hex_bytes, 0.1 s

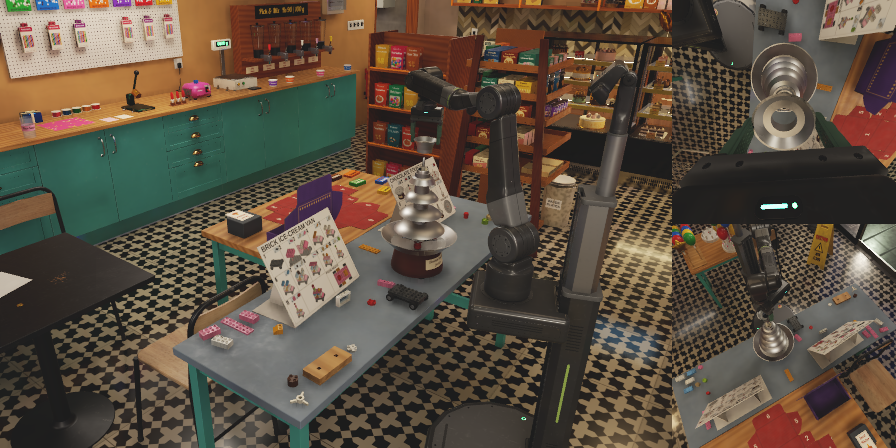R 331 559 2014, 0 100 1, -93 0 37, 84. Base. Camera 1093, 0 41 91, 100 0 0

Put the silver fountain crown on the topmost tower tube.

7F980781D7F9814800537800800800
